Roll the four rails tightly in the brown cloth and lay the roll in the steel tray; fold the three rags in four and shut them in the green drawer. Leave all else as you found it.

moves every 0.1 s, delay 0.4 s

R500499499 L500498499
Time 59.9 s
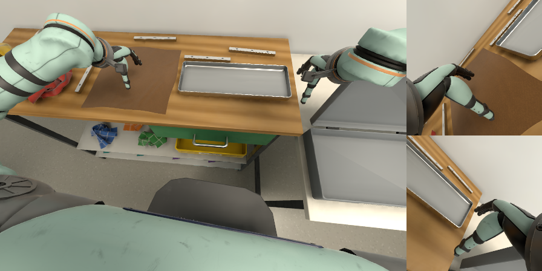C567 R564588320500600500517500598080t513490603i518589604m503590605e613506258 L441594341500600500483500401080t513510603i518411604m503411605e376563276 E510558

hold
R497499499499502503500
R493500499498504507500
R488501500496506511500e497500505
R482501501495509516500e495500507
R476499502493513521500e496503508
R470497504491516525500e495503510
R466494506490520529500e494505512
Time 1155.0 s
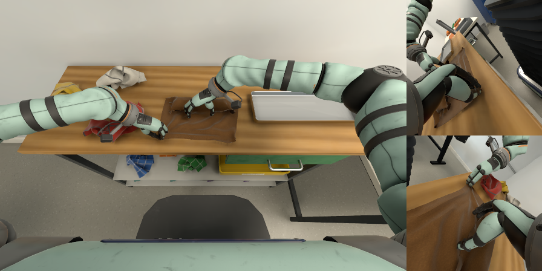C562 R496618331497600499400497494070t512498604i518580606m503581605e582558301 L460621310503600500400503495000t513463602i518454604m503456604e377560272 E500555

hold
R501502499
R501505499501500499500e497500501
R501506500
R500506500500500499500
R500503502
R501500504
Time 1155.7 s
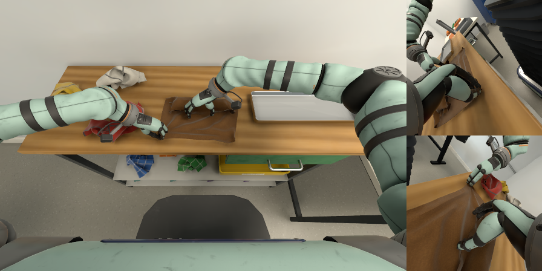C562 R496619331497600500400497494070t512498604i518580606m503581605e582559301 L460621310503600500400503495000t513463602i518454604m503456604e377560272 E500555

R501499505
R501499505
R500498504
R500498504
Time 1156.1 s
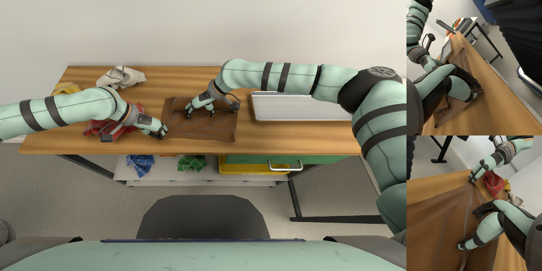C562 R496621333499600500400499494070t512498604i518580606m503581605e581559302 L460621310503600500400503495000t513463602i518454604m503456604e377560272 E500555

hold
hold
hold
R501499501
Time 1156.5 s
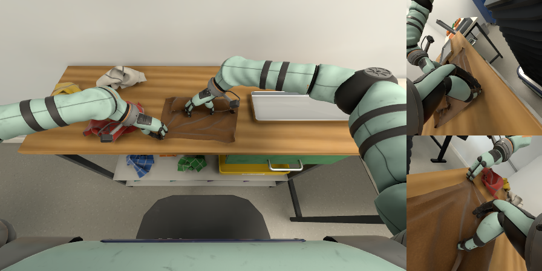C562 R496621335499600500400499494070t512498604i518580606m503581605e580560302 L460621310503600500400503495000t513463602i518454604m503456604e377560272 E500555

R501499503
R501498503
R501498502
R500498502
R500499503
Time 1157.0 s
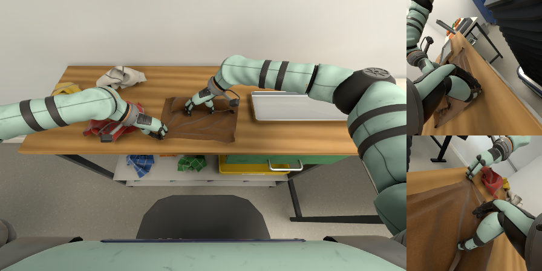C562 R496622336499600500400499494070t512498604i518580606m503581605e579560302 L460621310503600500400503495000t513463602i518454604m503456604e377560272 E500555

R501499503
R501498502
R500498501
hold
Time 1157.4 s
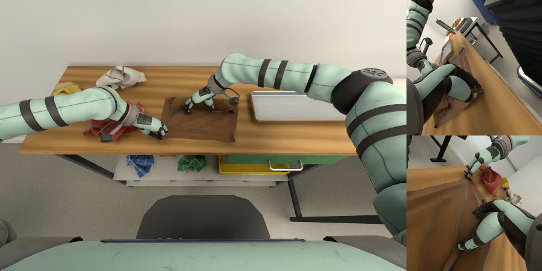C562 R496622338499600500400499494070t512498604i518580606m503581605e579560302 L460621310503600500400503495000t513463602i518454604m503456604e377560272 E500555

hold
hold
R501494498
R501490497
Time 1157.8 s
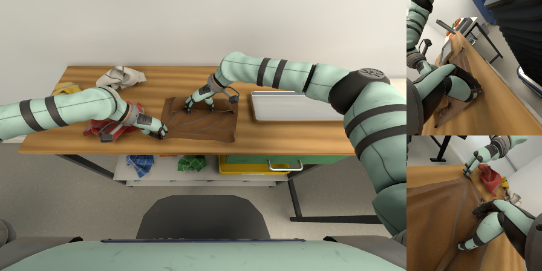C562 R496622339499600500400499494070t512498604i518580606m503581605e578561302 L460621310503600500400503495000t513463602i518454604m503456604e377560272 E500555

R501488497
R502489496t500502500i500499500m500497500
R507491491500501500500t500505501m500499500
R513493486500503501500t501510501i499496500m500497500
R516495483500503501500t500503500i500497500m500496500
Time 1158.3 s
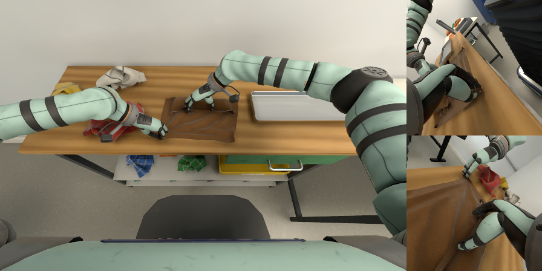C562 R496620339499600500400499494070t512498604i518580606m503581605e578559302 L460621310503600500400503495000t513463602i518454604m503456604e377560272 E500555

R516495483500503500500t500502500i500499500m500499500
R516495483499503500500t500507500i500496500m500496500e518491493
R516495483499502501500t500503500m500496500
R515495484500502501500t500503500m500495500
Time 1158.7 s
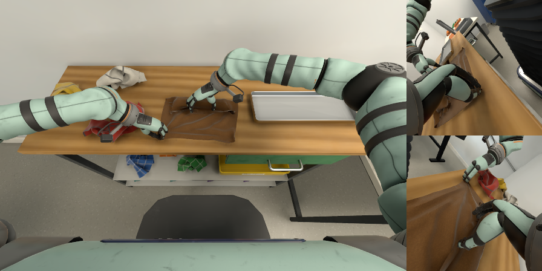C562 R499616335498600500400498496064t513503605i518578606m503579605e584557301 L460622310503600500400503495000t513463602i518454604m503456604e377560272 E500555

R515495484500503500500t500502500i500497500m500495500
R514498484i500496500m500495500
R513501485499500500500t500502500m500495500
R513502486t500503500i500496500m500496500
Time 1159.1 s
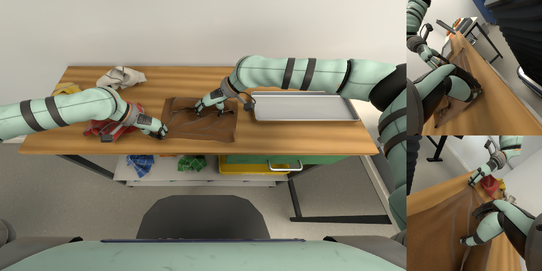C562 R506615327497600501400497501053t513508605i518574606m503574605e595553297 L460622310503600500400503495000t513463602i518454604m503456604e377560272 E500555

R513502486i500496500m500496500
R513502485t500503500i500496500
R513501485i500498500m500499500
R513502485t500508499i500495499m500497499
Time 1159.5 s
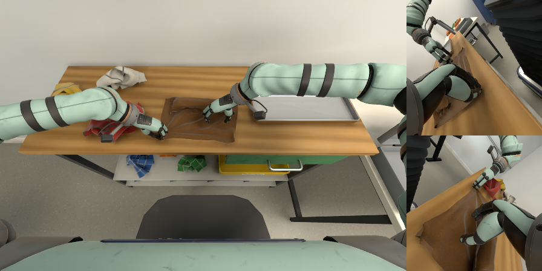C562 R512614322497600501400497503047t513510605i518570606m503569605e600551294 L460622310503600500400503495000t513463602i518454604m503456604e377560272 E500555

R513502486t500504500i500495500m500495500
R512502486t500501500i500499500m500499500
R511502486t500505499i500496500m500498500
R507500491t500501500i500498500m500498500
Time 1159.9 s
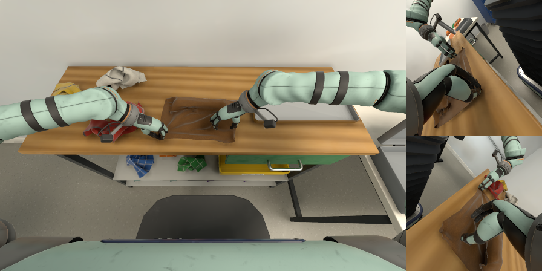C562 R518616315497600500400497503040t513513605i518566606m503565605e607551288 L460622310503600500400503495000t513463602i518454604m503456604e377560272 E500555

R503499497t500506499i500496499
Rt500499500i501500500m500499500
Ri500501500
hold
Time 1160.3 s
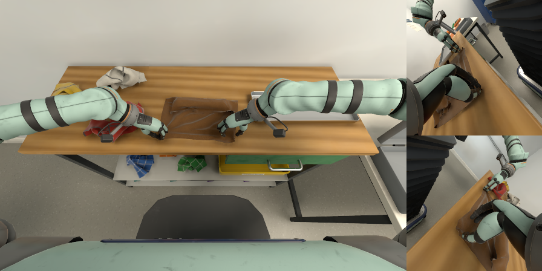C562 R523617310497600500400497503031t513518604i518561605m503562605e611551284 L460622310503600500400503495000t513463602i518454604m503456604e377560272 E500555

hold
R499502497
R498505496
R498506496
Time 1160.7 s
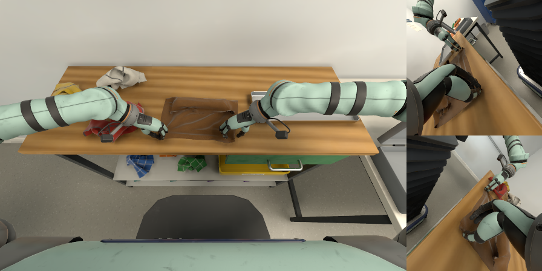C562 R523617309497600500400497503029t513519604i518560605m503561605e611551284 L460622310503600500400503495000t513463602i518454604m503456604e377560272 E500555

R498506496
R498505497
R499504499
R500504499
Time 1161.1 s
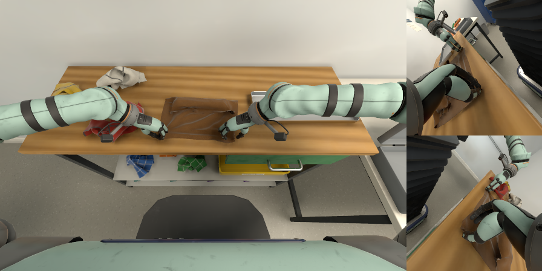C562 R523619309497600500400497502030t513518604i518561605m503561605e611552284 L460622310503600500400503495000t513463602i518454604m503456604e377560272 E500555

R501504499
R501502499
hold
Rt500501500i500498500m500498500
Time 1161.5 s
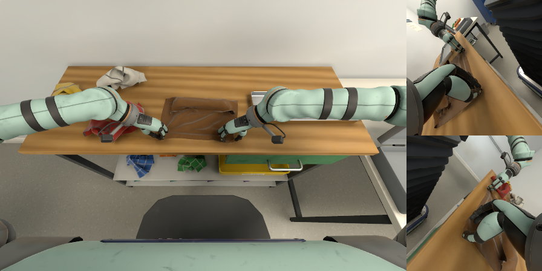C562 R522622308497600500400497502030t513518604i518561605m503561605e610554285 L460622310503600500400503495000t513463602i518454604m503456604e377560272 E500555

Rt500502500m500499500
Rt500509499i500494499m500497500
Rt501515497i500491498m500496499
Rt501516496i500491498m500495499
Rt501513496i500493498m500495498
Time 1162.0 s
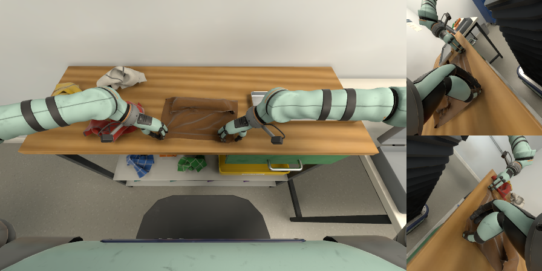C561 R522622308497600500400497502029t513519604i518561605m503560605e610554285 L460622310503600500400503495000t513463602i518454604m503456604e377560273 E500555

R500500499i500495499m500496499
Rt500504499i500496499m500496499
Rt500503500m500497500
Ri500497499
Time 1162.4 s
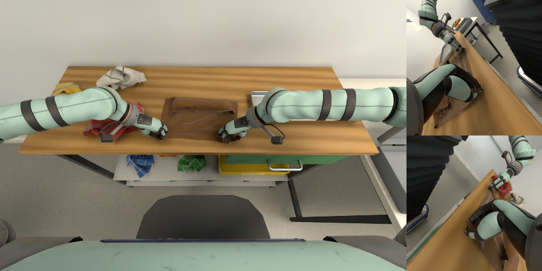C562 R522623308497600500400497502011t513530602i518552604m503556604e610554285 L460622310503600500400503495000t513463602i518454604m503456604e377560272 E500555

Rt500504499i500496499m500498500
R500499499m500497500
Rt500504499i499495499
Rt501505499
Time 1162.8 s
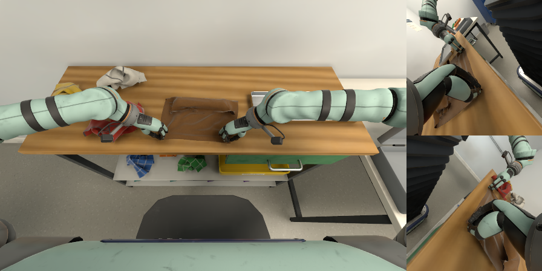C562 R522623308497600500400497502001t514536601i518548603m503551603e610554284 L460622310503600500400503495000t513463602i518454604m503456604e377560272 E500555

Ri499494499m500498500
R500499499t501506498
R500498499t501507498i500493498m500498500
R500497499m500497500
R500496499t501508497
R500495499i500492497
R501495499t501508497m500498499
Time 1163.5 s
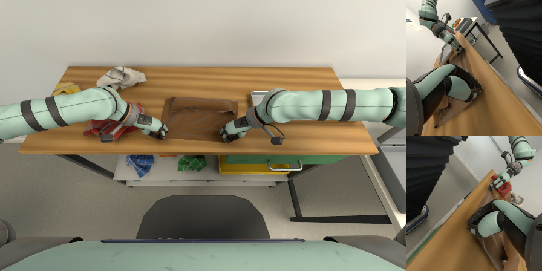C562 R522623308497600500400497502000t513536602i517547604m503548604e610554285 L460622310503600500400503495000t513463602i518454604m503456604e377560272 E500555

hold
R500498499
Ri499492497
Rm501498499
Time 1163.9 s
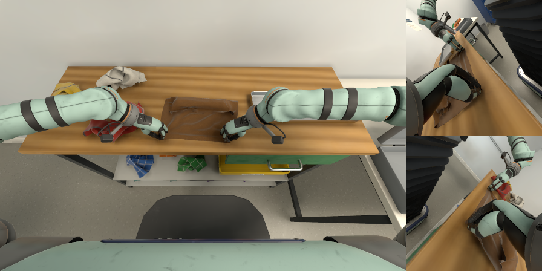C562 R522621308497600500400497503000t513538601i518547604m503546604e610553284 L460622310503600500400503495000t513463602i518454604m503456604e377560272 E500555

hold
R501496499 L501496499
R502493500 L502492500
R502491500 L503490500
R502490500 L503490501
R503490500 L502489501
R503490500 L502489501
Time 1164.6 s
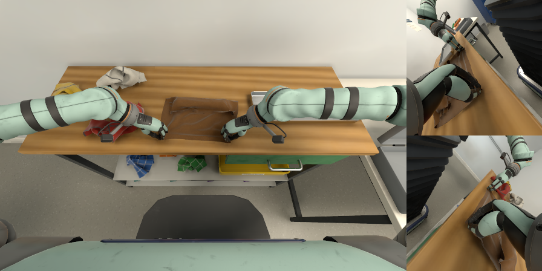C562 R522621308497600500400497503000t513538602i517547604m504545604e611553284 L460621310503600500400503495000t513463602i518454604m503456604e377560272 E500555

R503487502499500500500 L503487503
R502483506498500500500 L503483507498500500500
R502480509497500500500 L503479509497500500500t502492497
R503479510497500500500 L502479509497500500500
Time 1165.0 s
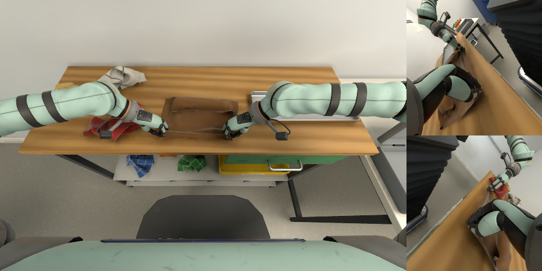C562 R523617309497600500400497502000t513538602i517547604m504545604e612551283 L461617311503600500400503495000t513463602i518454604m503456604e377558273 E500555

R503479510497500500500e497488503 L502480510497500500500
R502480509497500500500 L503479509497500500500
R502481511497500500500 L502480511497500500500
R501483514497501500500 L501483514497499500500
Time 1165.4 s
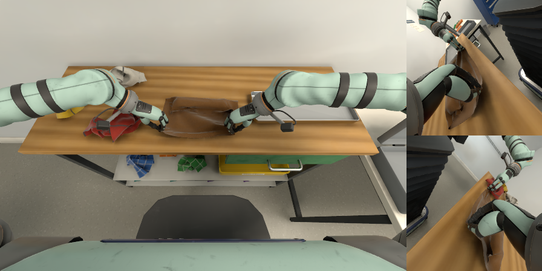C562 R525609312497600497400497503000t513538602i517547604m504545604e612546284 L462609314503600497400503495000t513462602i518454604m503457603e379554277 E500555

R501485517497502500500 L501485516498498500500
R501485517498502499500 L501485517498498500500
R500485516498501499500 L501485517497499500500
R500485516497501500500 L501485517497499500500
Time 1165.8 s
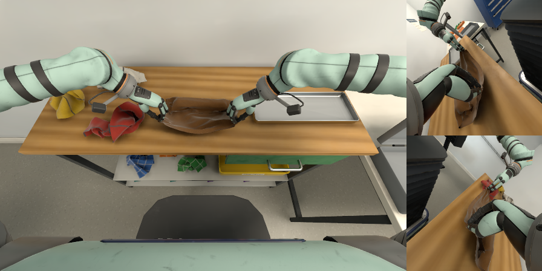C561 R526601317497600492400497503000t513538602i517547604m504545604e610542285 L463602320503600492400502495000t513462602i518454604m503457603e381551281 E500555

R501487518497502500500 L501487518497498500500
R501491520497502500500 L501491519497498501500t502492497
R501494521496502500500 L501494520496498501500
R501495521496501499500 L501494521496498500500
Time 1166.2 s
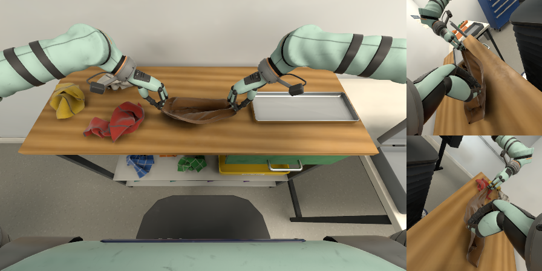C562 R526596324498599488400498505000t513538602i517547604m504545604e608541287 L463596326503599488400502493000t513462602i518454604m503457603e384550284 E500555

R501494521496501499500 L501494522496498500500i499508498
R501494521496502500500 L501495521496499500500
R501496520497502500500 L501496519497499501500t502491497i499509497m500501500
R501499517497502499500 L501499517497498501500t502490496m500502500
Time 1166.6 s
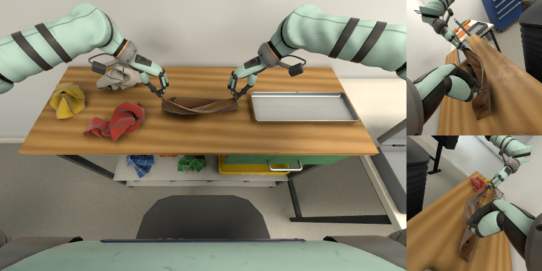C562 R526592334497598481400499508000t513538602i517547604m504545604e602541292 L464592336503598481401501490000t513462602i518453604m503457603e392549291 E500555

R501501515497502499500e484511510 L501501516498498501500
R501501515498502499500e484516509 L501502515498498500500i500509496e518499511
R500501515498501499500e482515509 L501502515498498500500m500502499e520501510
R500502515498501499500e479512509 L501500515498499501500e522506510
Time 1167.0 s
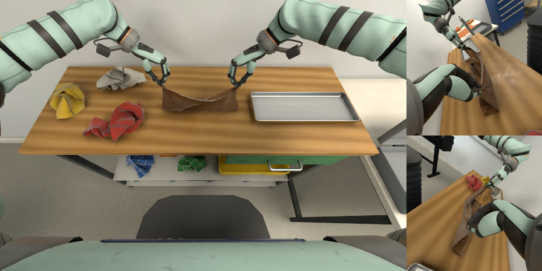C562 R527591342497597476400499510000t513538602i517547604m504545604e596542296 L464591344503597476401500489000t512463603i517454605m503457603e398548295 E500555

R500502510498501500500e483510507 L500501510498499501500e519508508
R500500504 L500500504
hold
hold
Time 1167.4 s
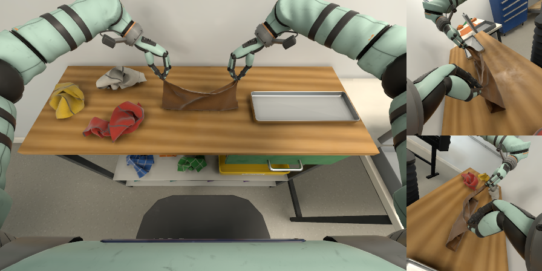C562 R527591349498596471401501512000t513538602i517547604m504545604e590547299 L465592352503596471401499486000t513463603i518454605m503458604e405548299 E500555

R501498498
hold
hold
hold
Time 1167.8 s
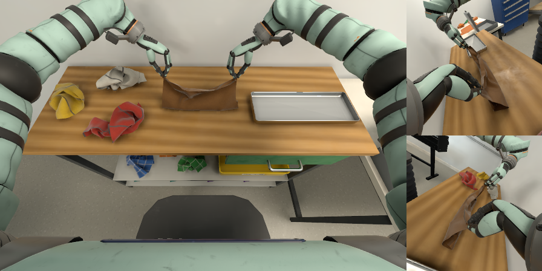C562 R527592352497595469401501513000t513538602i517547604m504545604e586549301 L465592355503595470401498485000t513463603i518454605m503458603e409550301 E500555

hold
hold
hold
hold
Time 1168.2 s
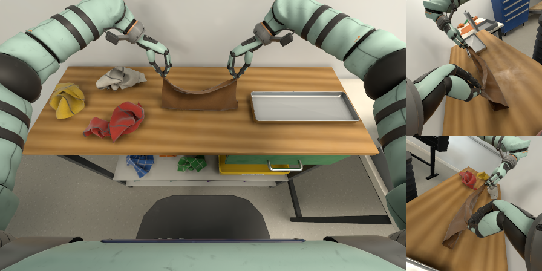C562 R527592352497595469401501513000t513538602i517547604m504545604e586549301 L465592355503595470401498485000t513463603i518454605m503458603e409550301 E500555

hold
R502500503502502499500t502509496i500491497 L499500503502498500500t502488495i499510496
R504502507504504499500t502510496m500497499e499506500 L497502507504496501500t502487494m501502499
R504503508505505499500i499490496e500508500 L496503508505496501500
R504503508505505499500e499507500 L497504508504496502500
R503504508503504499500t502510496i499490496m500496499 L498505508503495502500
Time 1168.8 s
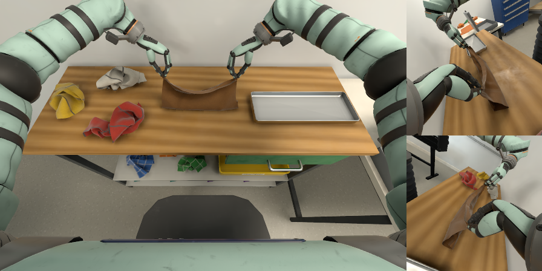C562 R527593353497595470401502513000t513538602i517547604m504545604e586549301 L464593355503595470401498485000t513463603i518454605m503458603e409550301 E500555

R502506508501504499500 L499505508501495501500
R502507508500505498500m500496498 L499506508500496501500
R502506508500504498500t502510496i498490496 L500506508501496501500i498511495
R501502504501502499500m500495498 L500503504
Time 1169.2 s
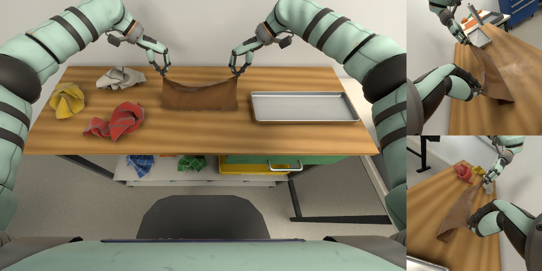C562 R529595357497597476402502520000t512539602i517546604m504546604e587551300 L463595360503597476403497478000t513462603i519454605m504458603e409551301 E500555

R500499500501501500500
Rt503511495i500489495 L500498499
hold
hold
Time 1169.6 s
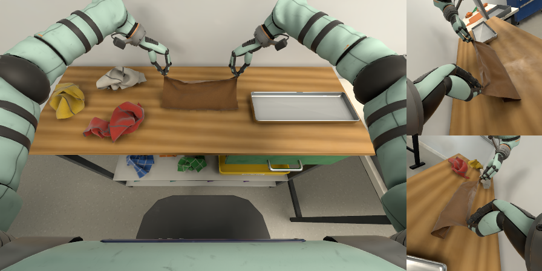C562 R530598361498597476404504526000t512540602i517546605m504546605e584553301 L463598364503597477404496472000t512462602i518454605m504458603e412552302 E500555

L500498498
hold
hold
hold
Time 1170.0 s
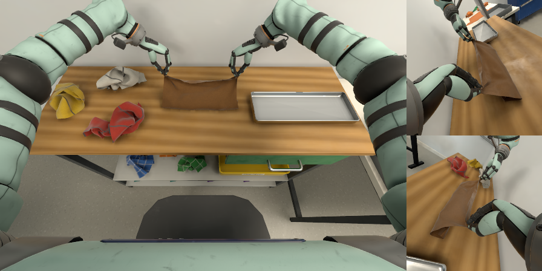C562 R530598361498597477404504526000t512539602i519545605m504546605e584553301 L463598364503597477404496472000t512462602i518454605m504458603e412552302 E500555

R501498500500501500500t502512494i498489495m500494497 L500498500500499500500t503487494i499512495m500503499
R501497502t503513494i498488495 L500497502t503486494i499513495
R501497503500501500500 L500497502500498501500t503485493
R501497502500502499500 L500498502m500503498
R501497502t502511495m500495498 L500497502500499500500i498513494m500504498
R501497502501501500500 L500497501500499500500
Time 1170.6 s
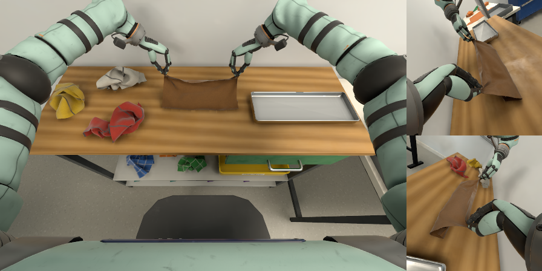C562 R530598362497597476404504527000t512540602i519545605m503546605e584553301 L463598365503597477404496471000t512462602i518454605m504458604e412552302 E500555

L499498500
hold
Ri497492496m501494497
Rt503510495 Lt505485493
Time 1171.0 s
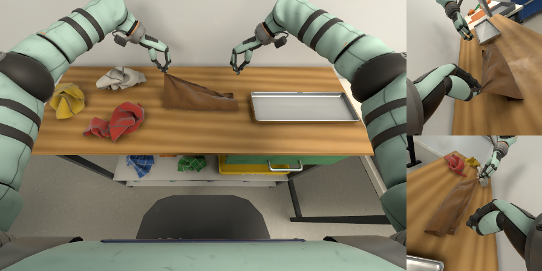C562 R530597363498597476404505529000t512544600i519540603m503544604e583552302 L463598366503597477405495469000t511462602i517454605m504459603e414552303 E500555

Rt503507497i498494497m501495498
Rt503499499i502499500m501498499
Rt502493501i503504502m501500500 L500498498
R499498498i502504502
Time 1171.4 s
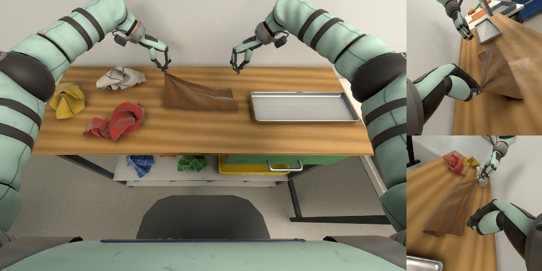C562 R531597364497597477405504529000t510543601i516540603m503544604e583552302 L462598367503597477405495469000t510462602i515454605m503458604e414552303 E500555

Ri501504502
Rt500494502i501503502m500501501 L500498498
hold
Rt499492503i501500501m500499502 L500498498
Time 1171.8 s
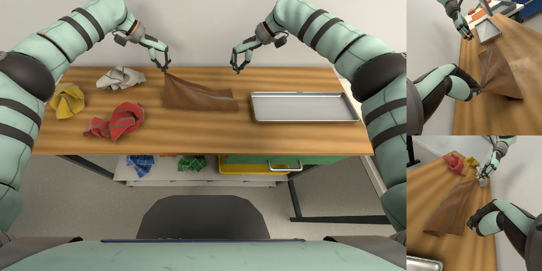C562 R530597364497597477405504529000t511542600i518541604m503544604e583552302 L462597366503597477405495469000t511462602i515454605m503458604e414552303 E500555

Rt499494502m500498501
Rt500497501m500498500
Ri499499499
Rt501500501
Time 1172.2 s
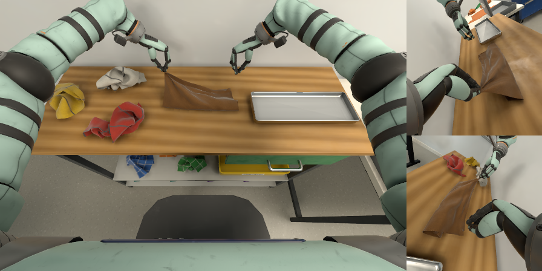C562 R530597364497597477405504529000t511537602i520545606m503544605e583552302 L462597366503597477405495469000t511462602i515454605m504458604e414552303 E500555

Ri499500500
Rt501503499i499497499m500497499
Rt502512495i499491497m501495497
Rt503518491i498487494m501493496
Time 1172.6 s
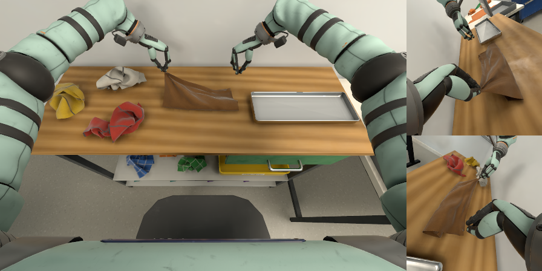C562 R530597364497597477405504529000t511533603i519542605m503542606e583552302 L462597366503597477405495469000t511462602i515454605m504459604e414552303 E500555

Rt502510496i498493497m500496498
Rt501500500i499500500m500499500
Rt501497501i501501500m499500500
hold
R499501499500501500500t501498500i501501500m500501500 L500501500500499500500
R498504500502503499500t501498500i501503501m500503500 L500506503501498501500
R497507501504504499500t501495501i500508502m500507501 L501510506502497501500
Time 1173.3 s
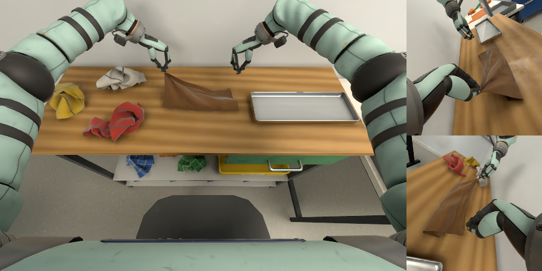C562 R530597364497597477405504529000t511536602i518540605m503541605e583552302 L462597366503597477405495469000t511462602i515454605m504459604e414552303 E500555

R496508501504504500500t500493501i500512501m500510500 L501511507502497501500
R495508501504505500500t500495501i500509500 L501511507502497501500
R495508502504505499500t500493501i499509500m501508500 L501511507502497501500
R496508502504504499500t501497501i499504499m500504500 L501511505502497500500
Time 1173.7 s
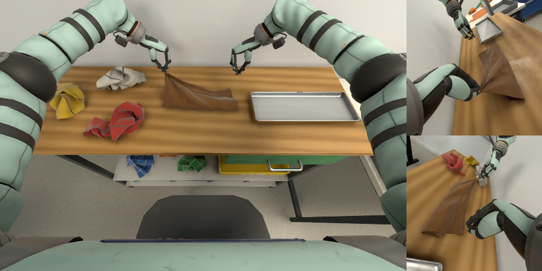C562 R530598364498598478405505532000t511533603i519541605m503542605e583552302 L462599367503597477406495467000t511462602i515454605m504459604e415552303 E500555

R496508502504504499500t501494500i499506499m500507500 L501511503503497500500
R495508501504505499500t501496500i499503499m500504500 L500511502504497501500
R495508501504505500500t500493500i499507500m500507500 L500511501504497501500
R496507501504504500500 L500512501503497501500
